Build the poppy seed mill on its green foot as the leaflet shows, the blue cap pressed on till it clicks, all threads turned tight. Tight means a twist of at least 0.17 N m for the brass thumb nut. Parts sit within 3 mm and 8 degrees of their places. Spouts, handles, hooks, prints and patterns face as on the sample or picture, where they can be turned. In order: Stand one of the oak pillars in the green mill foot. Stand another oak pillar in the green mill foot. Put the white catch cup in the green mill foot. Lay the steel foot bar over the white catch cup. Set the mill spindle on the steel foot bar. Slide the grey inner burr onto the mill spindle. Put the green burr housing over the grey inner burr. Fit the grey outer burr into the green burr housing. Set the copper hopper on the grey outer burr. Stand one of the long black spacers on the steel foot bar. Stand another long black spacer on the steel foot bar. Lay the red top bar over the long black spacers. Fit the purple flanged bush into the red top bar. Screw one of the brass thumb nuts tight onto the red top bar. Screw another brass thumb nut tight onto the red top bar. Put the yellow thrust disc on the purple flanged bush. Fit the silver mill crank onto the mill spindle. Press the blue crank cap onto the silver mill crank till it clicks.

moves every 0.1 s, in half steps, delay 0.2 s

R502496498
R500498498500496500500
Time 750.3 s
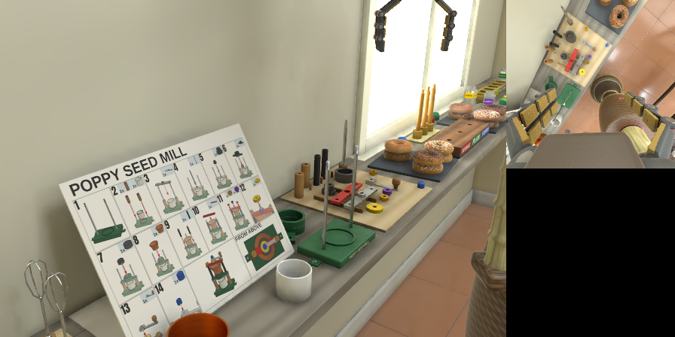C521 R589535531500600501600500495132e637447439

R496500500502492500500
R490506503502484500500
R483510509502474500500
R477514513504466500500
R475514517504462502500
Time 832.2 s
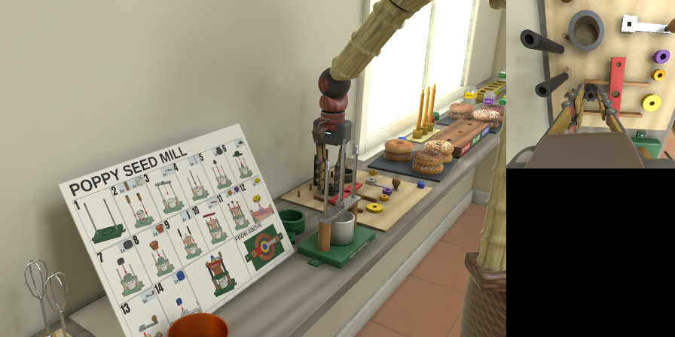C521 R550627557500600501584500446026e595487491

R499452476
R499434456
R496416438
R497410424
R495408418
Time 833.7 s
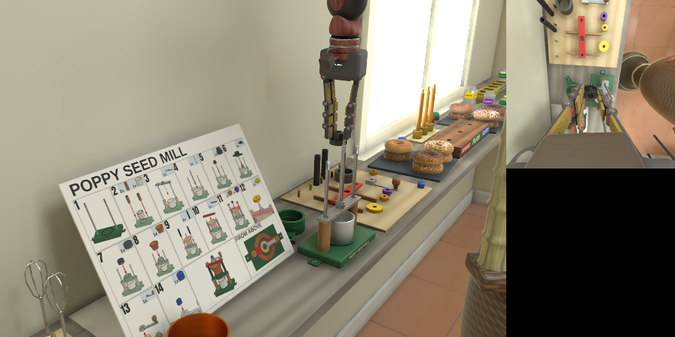C521 R546571508500600502584501446025e617453446

R495416420
R496436434
R497460450
R500482472
hold
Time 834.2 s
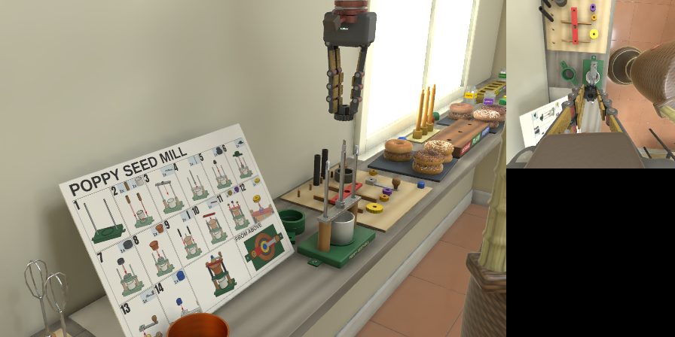C521 R545554490500600502584501446025e627449435

hold
R502496498
hold
hold
R502504496
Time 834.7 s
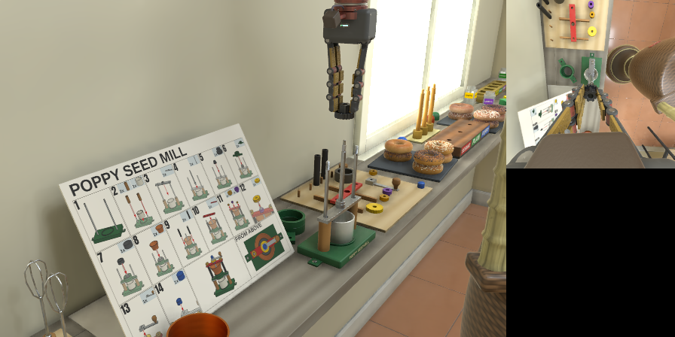C521 R544553490500600501584500446025e627449435

R504514496
R506530496
R506542496
R506546496
R504542496
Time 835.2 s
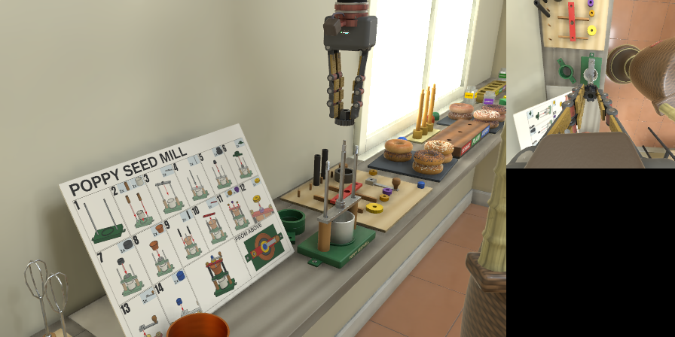C521 R545561489500600501584500446025e626450436

R504534498
R504530496
R502522498
R502516498
R502512498
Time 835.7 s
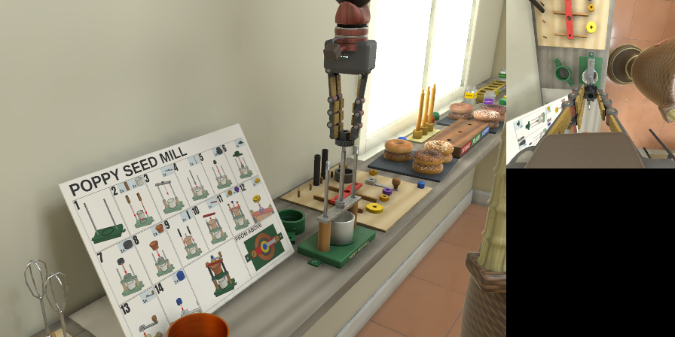C521 R545569489500600501584500446025e623451438

R502512496
R502510496
R502508498
R502504498
hold
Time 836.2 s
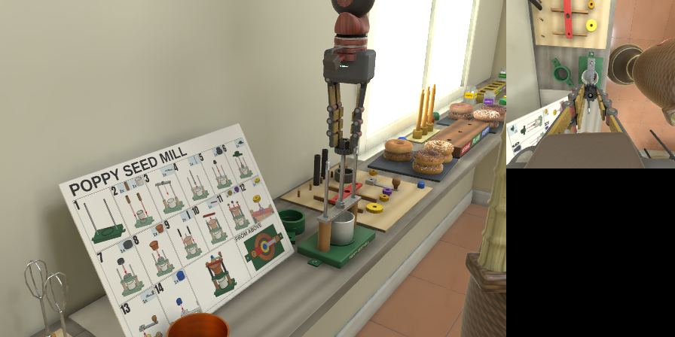C521 R545573489500600501584500446025e622452439

hold
hold
R502506498
R502522498
R502548498
R502566498
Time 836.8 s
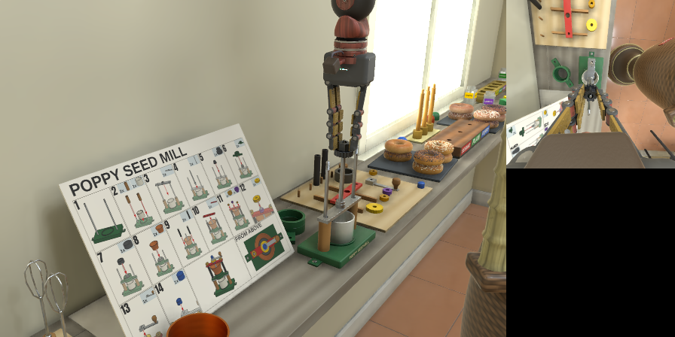C521 R545576489500600501584500446025e620452439

R504578496
R502578496
R502570496
R502556498
R502536498
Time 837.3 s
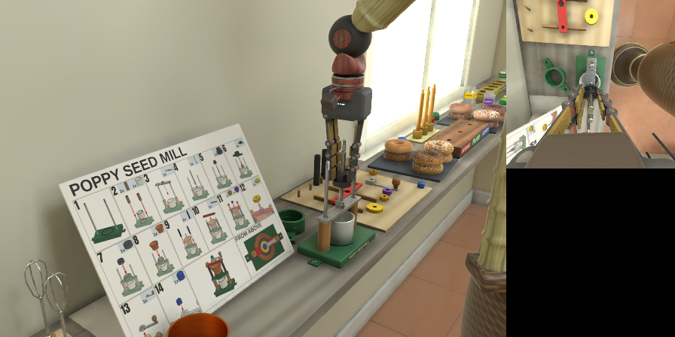C521 R545595489501600501584500446025e612457445

R502520498
R502506496
hold
hold
hold
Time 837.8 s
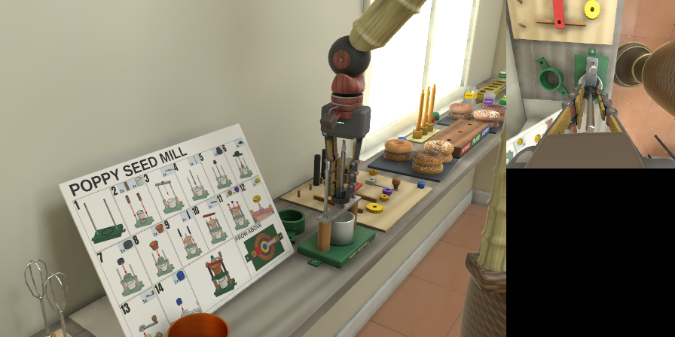C521 R545601489500600501584501446025e609459447

R502500498500500500510
R502500498500500500509
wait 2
R502498498
hold
R502496498
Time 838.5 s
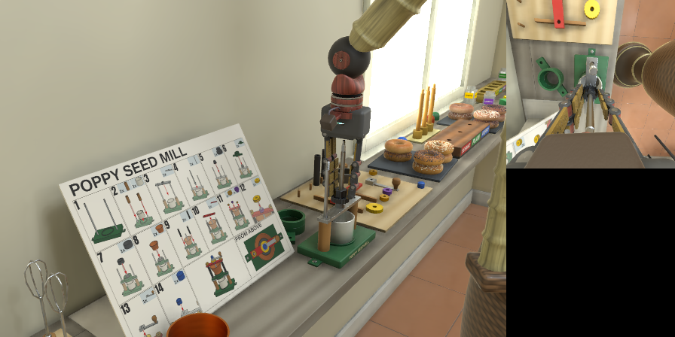C521 R545601489500600501584500446035e609459447

R502488498
R502478498
R502458498
R502442498
R500430498
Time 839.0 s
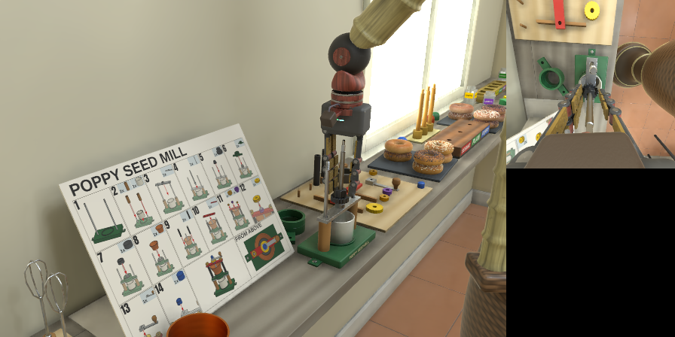C521 R545597489500600501584500446035e611458446

R502430498
R502428498
R502428498
R500428498
R498430500500498500540
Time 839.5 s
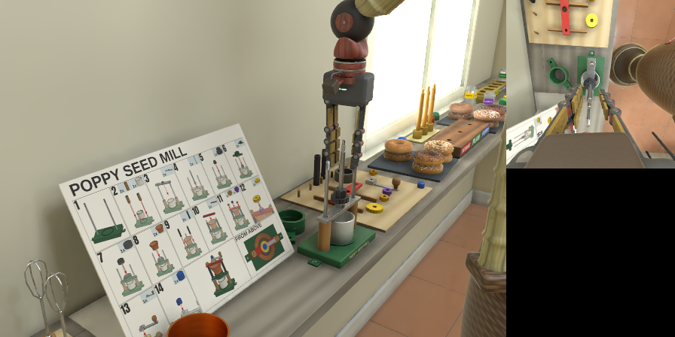C521 R545580489500600501584501446035e619453440

R494436504498496500540
R485444511496492502540
R477454519494486504540
R468464526492482506540
R464480528490480505540
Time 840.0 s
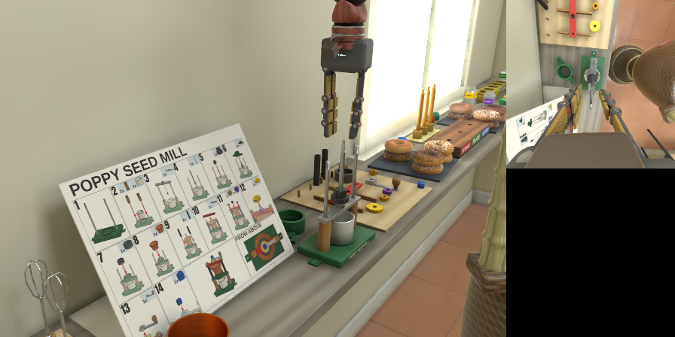C521 R542565491498600499587501451043e622451439

R464498530490480505537
R464520528490480505500
R466538528490480505500
R466560528490480505500
R466578528490480505500
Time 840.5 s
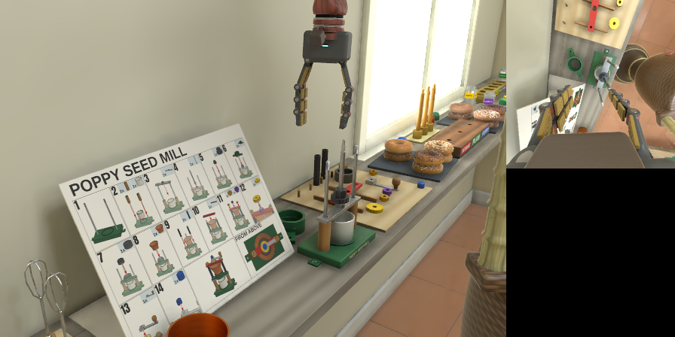C521 R532567499496599489595500467086e611455449

R466592528490480503500
R466598528490480503500
R468600526490482503500
R470598524490484503500
R477590519494486504500
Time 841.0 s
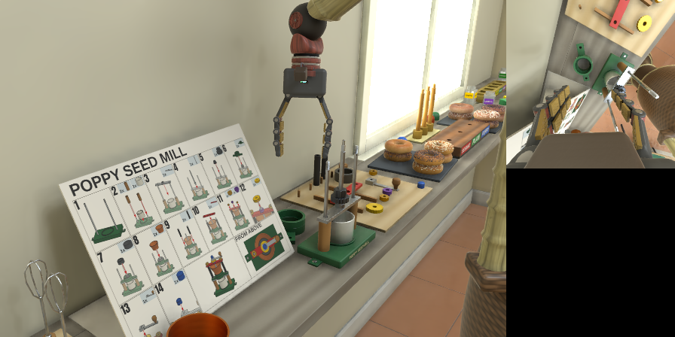C521 R522593508497597477599500486088e595468465

R485582511496490502500
R496572504
R502566498
R502556498
R502546498
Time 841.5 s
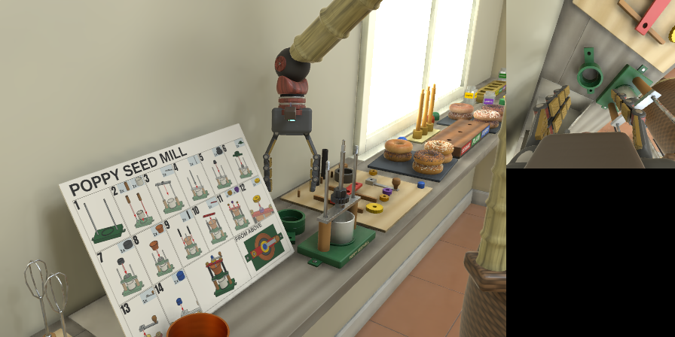C521 R519612510498596473600500492088e585481474

R502526498
hold
hold
hold
hold
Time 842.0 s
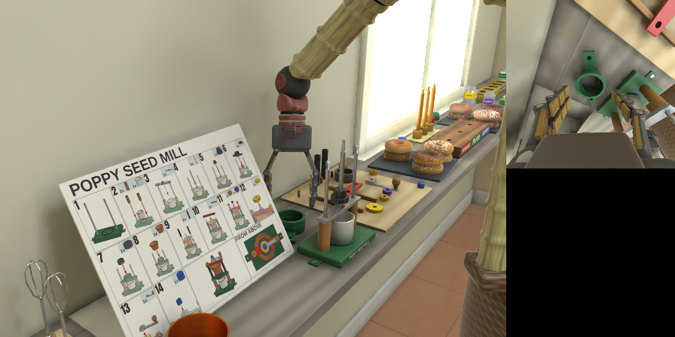C521 R519618510498596473600500492088e583484476

R502504498
R502514500
R502526500
R502532500
R502530498
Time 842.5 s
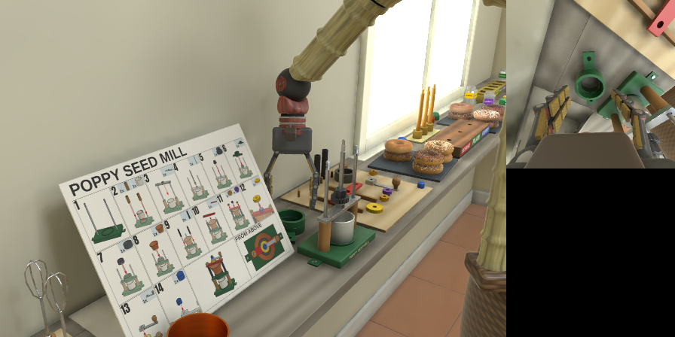C521 R519622511498596473600500492088e582486477

R502522498500500502477
R502512496
R502504496
hold
hold
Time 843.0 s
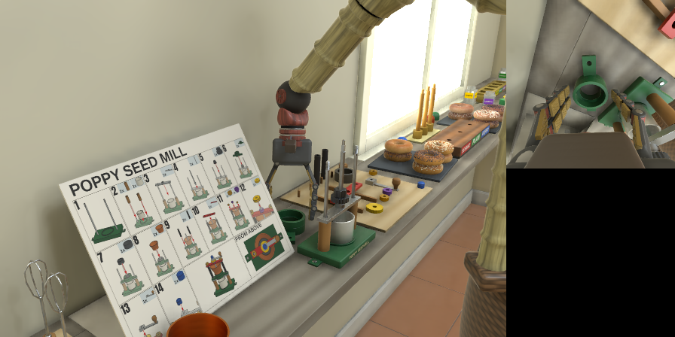C521 R519627511497596473600501492083e580489479

hold
hold
hold
hold
R502486498
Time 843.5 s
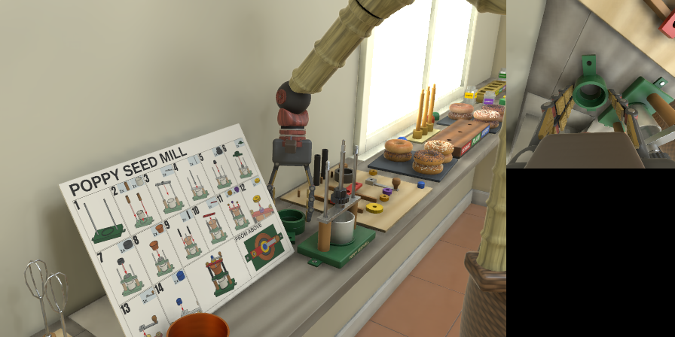C521 R519627511497596473600501492073e580489479

R502474498
R500450500500500500490
R502430498
R502414498
R502410498
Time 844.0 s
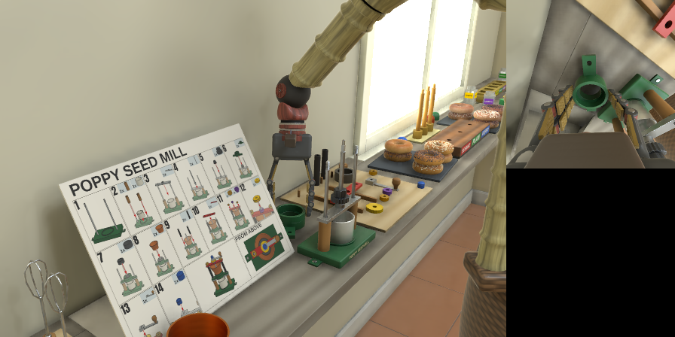C521 R519618511497596473600501492072e582485477

R500410500
R502412498500502500500
R508404494500506500500
R517394487500512500500
R525386479500518500500
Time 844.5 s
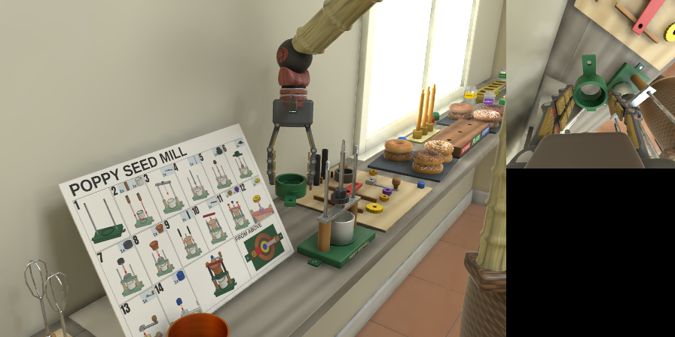C521 R520599510497596473600501490072e589474471

R532384474500522500500
R536398470500524500500
R536418470500526500500
R534434470498528500500
R534440472498528500500
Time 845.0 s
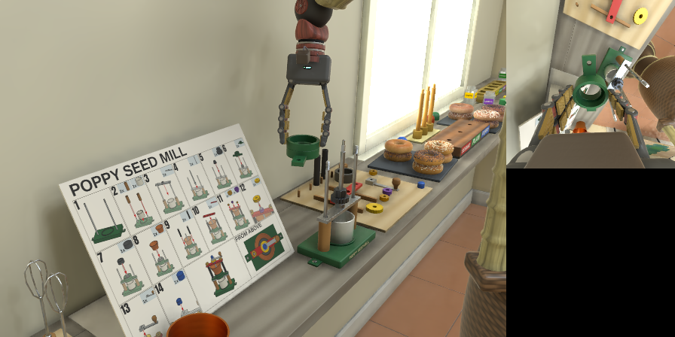C521 R528573504490596475595501469072e604461459

R536440472498526500500
R538440470500526500500
R538442468500526500500
R536450470500526500500
R532470474500522500500
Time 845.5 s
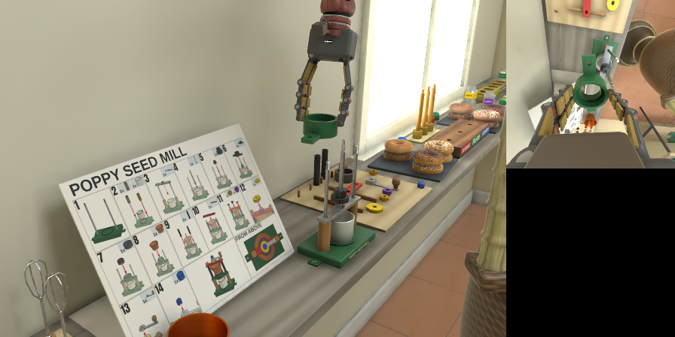C521 R536561497485596478586502449072e618453447

R525490479500518500500
R517512487498510500500
R508518494498504500500
R502514496
R502500498
